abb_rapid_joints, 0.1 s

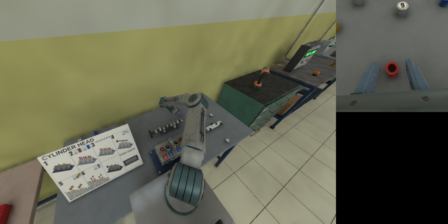R joints -131 -77 -128 79 -104 84 -48, 597 -357 38, -13 -69 -71, -98 18 1, 46. Torso joints 604. Base. Head -29 45. Camera -5 110 779, 62 -35 -70, -49 -87 0
MoveAbsJ [-131.1,-77.1,-128.3,78.6,-104.5,83.9,-48.0], vmax, fine, tool0;
g_MoveTo 45.7;
Set_torso [604.0];
Set_base [0.0,0.0,0.0];
Set_head [-29.2,44.6];

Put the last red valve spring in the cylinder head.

MoveAbsJ [-126.5,-76.6,-123.5,78.5,-99.2,79.9,-53.5], vmax, fine, tool0;
Set_base [0.1,0.0,0.0];
